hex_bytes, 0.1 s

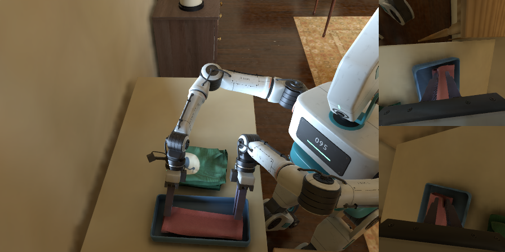R -123 989 543, -19 83 -52, -2 52 85, 22. L 122 986 523, -16 84 -53, 0 -53 -85, 24. Base. Camera 1790, -3 72 70, 100 5 0

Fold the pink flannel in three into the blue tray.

80483F7CB77F7FE802D407FD7BF7CF88B7F9802D07800800800
